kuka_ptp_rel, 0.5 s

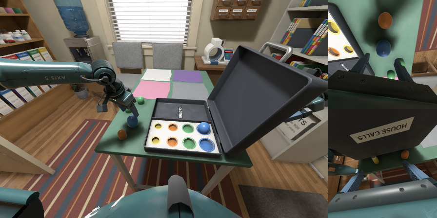R joints 76 68 -67 72 -47 93 -82, 479 -358 138, 1 77 -63, 100 -1 0, 110. L joints 114 51 -114 111 -86 67 -147, 475 201 85, 23 -11 -97, 43 90 0, 70. Torso joints 263. Base. Head 6 40. Camera 114 8 420, 76 7 -65, 10 -100 0

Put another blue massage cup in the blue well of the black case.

L: PTP_REL {A1 -2.25, A2 -0.22, A3 -0.78, A4 -0.05, A5 -2.31, A6 -1.96, A7 0.71}
